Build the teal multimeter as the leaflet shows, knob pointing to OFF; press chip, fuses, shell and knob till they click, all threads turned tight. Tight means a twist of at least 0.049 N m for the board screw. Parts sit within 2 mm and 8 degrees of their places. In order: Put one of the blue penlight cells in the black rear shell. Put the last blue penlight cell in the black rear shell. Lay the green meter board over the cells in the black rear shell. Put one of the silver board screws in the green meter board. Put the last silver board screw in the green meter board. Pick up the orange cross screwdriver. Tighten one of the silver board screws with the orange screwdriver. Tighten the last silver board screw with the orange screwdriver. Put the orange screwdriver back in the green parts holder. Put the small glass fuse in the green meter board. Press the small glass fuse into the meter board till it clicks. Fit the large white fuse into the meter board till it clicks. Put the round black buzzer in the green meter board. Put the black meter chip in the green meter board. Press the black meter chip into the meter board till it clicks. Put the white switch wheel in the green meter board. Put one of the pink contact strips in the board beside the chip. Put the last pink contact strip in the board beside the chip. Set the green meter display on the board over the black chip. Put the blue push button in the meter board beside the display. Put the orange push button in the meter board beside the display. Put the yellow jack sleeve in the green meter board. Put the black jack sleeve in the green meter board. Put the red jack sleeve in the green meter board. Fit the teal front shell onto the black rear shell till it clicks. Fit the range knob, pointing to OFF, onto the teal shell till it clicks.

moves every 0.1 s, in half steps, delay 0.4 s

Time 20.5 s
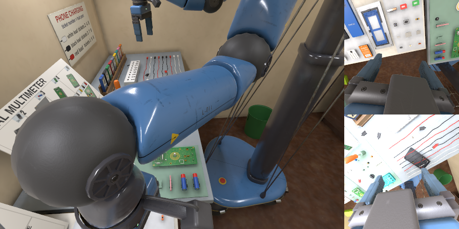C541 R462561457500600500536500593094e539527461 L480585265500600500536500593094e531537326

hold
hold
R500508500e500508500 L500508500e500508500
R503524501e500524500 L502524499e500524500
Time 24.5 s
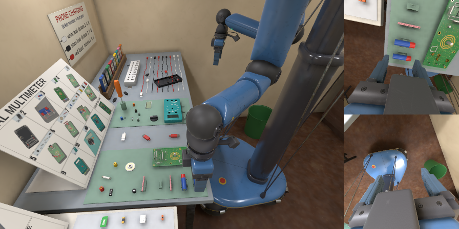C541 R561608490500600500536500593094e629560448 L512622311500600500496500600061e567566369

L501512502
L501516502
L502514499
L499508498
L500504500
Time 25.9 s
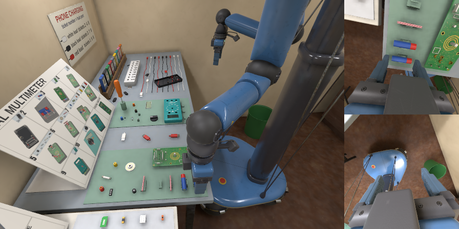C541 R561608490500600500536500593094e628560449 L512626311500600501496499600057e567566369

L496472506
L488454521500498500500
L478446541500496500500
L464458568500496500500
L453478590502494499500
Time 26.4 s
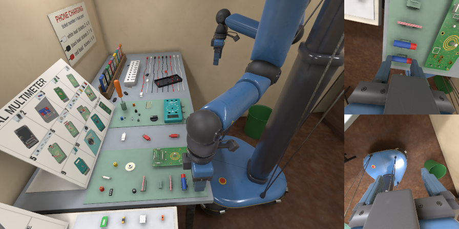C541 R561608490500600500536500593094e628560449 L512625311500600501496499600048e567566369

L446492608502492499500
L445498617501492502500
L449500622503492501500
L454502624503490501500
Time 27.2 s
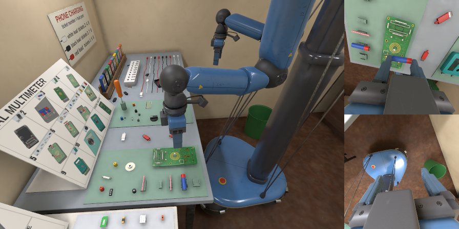C541 R561608490500600500536500593094e628560449 L494614348501600500486501599048e571566366

L478500626502490499500
L485500626502492499500
L489500627502492499500
L494500627503490501500
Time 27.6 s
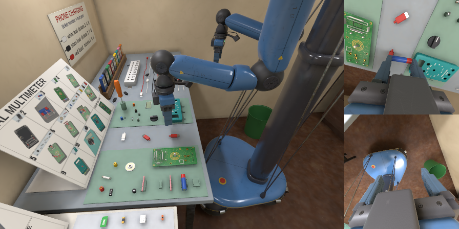C541 R561608490500600500536500593094e628560449 L487614376500600499480501598048e564566364

L498500628503490501500
L502500628502492499500
L509500628502492499500
L514500631502490499500
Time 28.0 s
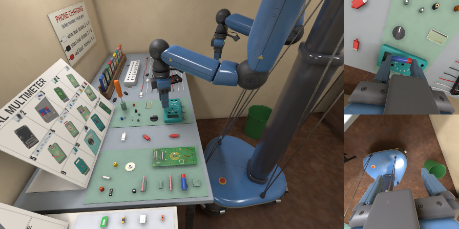C541 R561608490500600500536500593094e628560449 L484614400500600499474501597048e556566368

L518500631502490499500
L522498630502492499500
L528500630503492501500
L532502627503492501500
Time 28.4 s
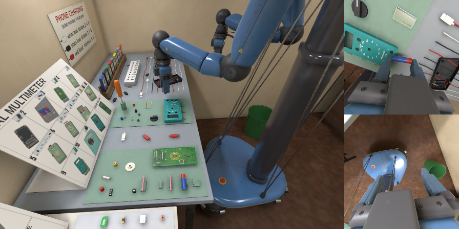C541 R561608490500600500536500593094e628560449 L485614428500600499467501595048e546564378

L530516610502492499500
L527530588502494499500
L519534559502496499500
L512530534
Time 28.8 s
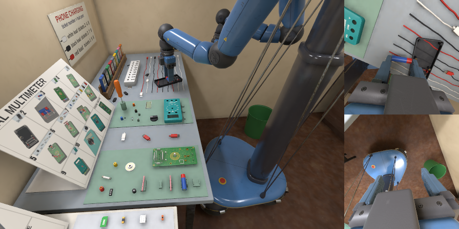C541 R561608490500600500536500593094e628560449 L490614456500600500461500592048e539558394

L505518515
hold
hold
hold
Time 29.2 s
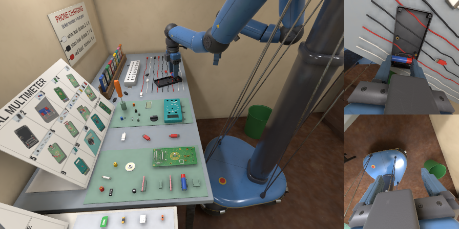C541 R561608490500600500536500593094e628560449 L496620477500600500457500590048e536550409

hold
L498502501500498500500
L499508498
L499512498
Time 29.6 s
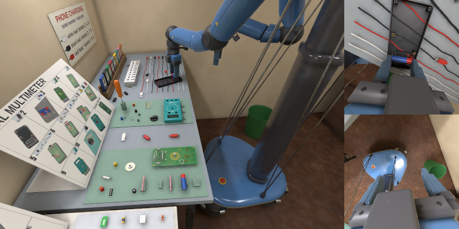C541 R561608490500600500536500593094e628560449 L496622478500600500457500590048e536549410

L500516500
L500516500
L500512500
L500508500
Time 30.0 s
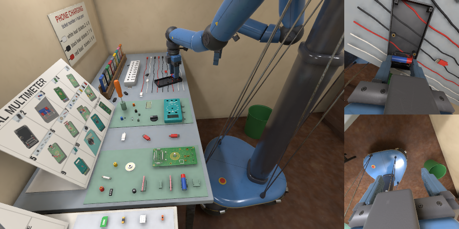C541 R561608490500600500536500593094e628560449 L496623478500600500456500590048e536549410

hold
L500500500
hold
hold
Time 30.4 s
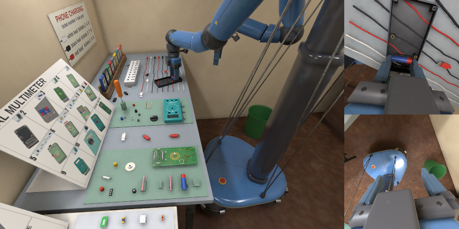C541 R561608490500600500536500593094e628560449 L496626478500600500456500590048e535549410

L500500500500500500510
L500500500500500500504
hold
hold
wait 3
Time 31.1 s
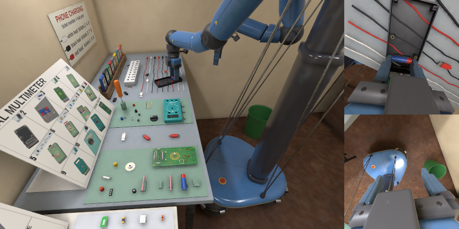C541 R561608490500600500536500593094e628560449 L496627478500600500456500590057e535549411

L501488496
L498474488500502500509
L498460469
L496454446500504500500
L493466420500506500500
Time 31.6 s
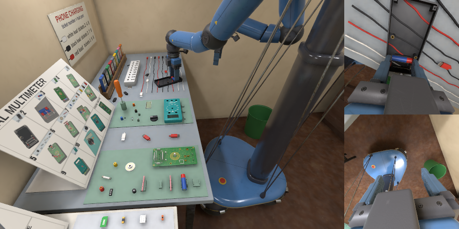C541 R561608490500600500536500593094e628560449 L496626478500600500456500590052e535549411

L492484397498506501500
L491496382498508501500
L493500375500510500500
L494502375499508498500
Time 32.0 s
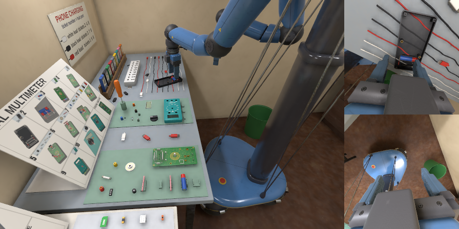C541 R561608490500600500536500593094e628560449 L495617469500600501458499591061e538554403

L494502375497508499500
L496500372498510501500
L498500374498510501500
L500502373498508501500
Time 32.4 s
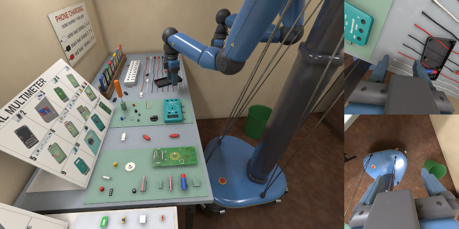C541 R561608490500600500536500593094e628560449 L493616443500600501464499593061e545562385

L500502373498508501500
L503502374498508501500
L505502373498508501500
L505502373498510501500
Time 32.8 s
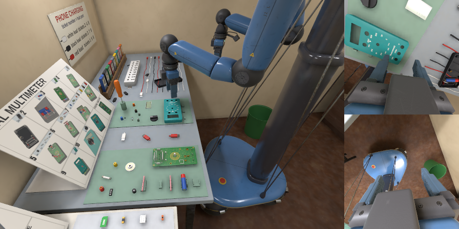C541 R561608490500600500536500593094e628560449 L492616416500600501470499596061e555566370

L506500373497510499500
L509500374496508499500
L509502374496508501500
L511502373498510501500
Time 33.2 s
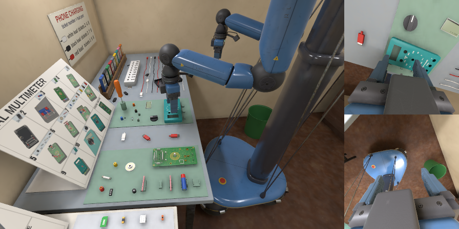C541 R561608490500600500536500593094e628560449 L493616385500600502478498597061e570566362

L513500373498510501500
L513500375498508501500
L515502374496508499500
L518502375496508499500
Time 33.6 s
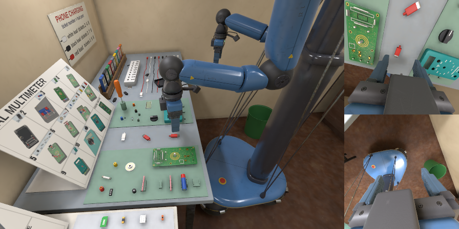C541 R561608490500600500536500593094e628560449 L495616357500600502484498599061e574565366

L517502380497508499500
L517510397497508499500
L514518419497506499500
L511522445
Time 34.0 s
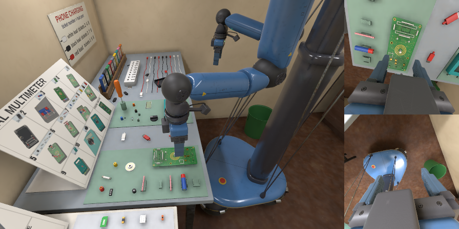C541 R561608490500600500536500593094e628560449 L499616330499600501491499600061e569566368

L506522468498502501500
L502516487
L501506496
hold
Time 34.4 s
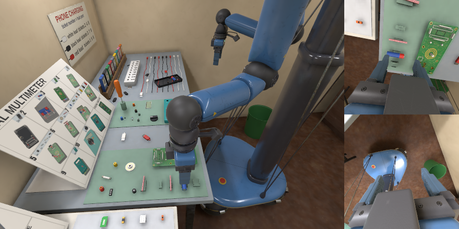C541 R561608490500600500536500593094e628560449 L501619313500600501495499600061e563566365

hold
L500502500
L500506500
L502514499
L502518499
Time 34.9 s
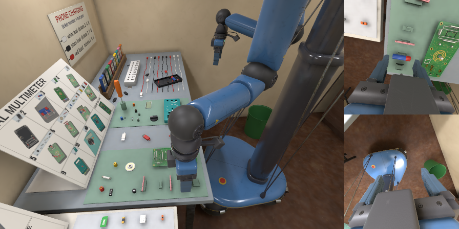C541 R561608490500600500536500593094e628560449 L502622310500600500495500600061e562566364

L500514500
L500508500
hold
L500500500
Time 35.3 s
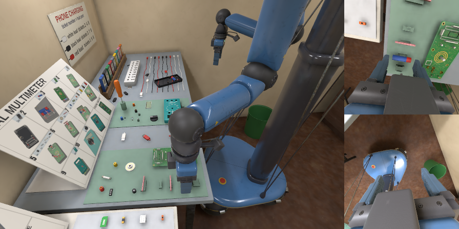C541 R561608490500600500536500593094e628560449 L502624310500600500495500600061e562566364

L500500500499500498484
hold
L500500500500500500500
hold
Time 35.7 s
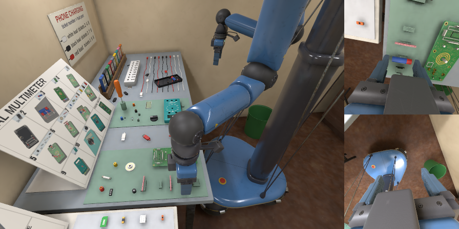C541 R561608490500600500536500593094e628560449 L502625310500600500495500600061e562566364

hold
hold
L501488502500500500496
L500472506500502500500
